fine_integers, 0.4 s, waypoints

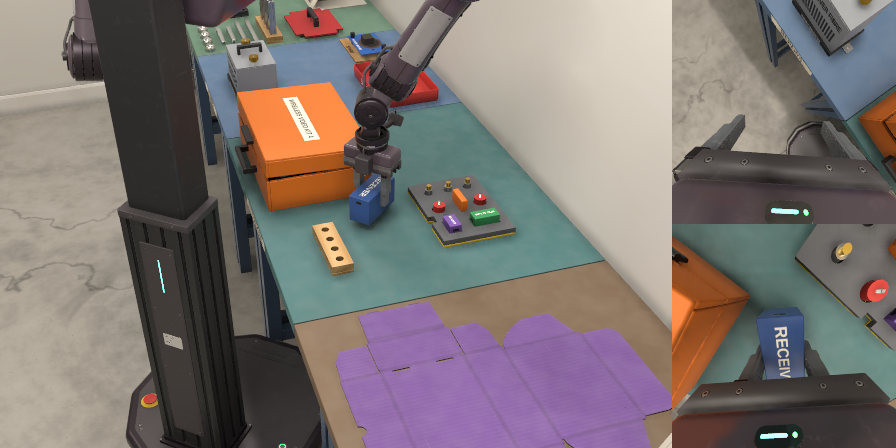R 162 -319 849, 0 0 -100, -12 -99 0, 48. L 338 336 970, 34 0 -94, 0 -100 0, 110. Base. Camera -1229 -908 1817, 74 36 -57, 42 -91 -3
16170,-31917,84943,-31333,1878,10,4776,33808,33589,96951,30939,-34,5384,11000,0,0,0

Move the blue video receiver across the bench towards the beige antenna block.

16086,-31736,84143,-31368,2034,-14,3777,33784,33630,96946,30916,-17,5343,11000,4,13,-1
